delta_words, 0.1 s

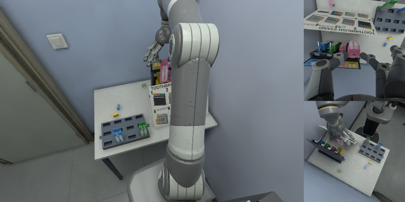R 75 415 687, 1 100 -5, -95 -1 -32, 34, tips 0 -31 176, 30 108 169, 0 27 178, -30 108 169. Base. Head -23 49. Camera 819, 0 75 66, 100 0 0

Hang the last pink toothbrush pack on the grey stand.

R right 27 down 31 away 8 tipnear 3 cw 3 tipright 2 close 15t500504499i500501500m500495499r500500500 B500500500 E501500
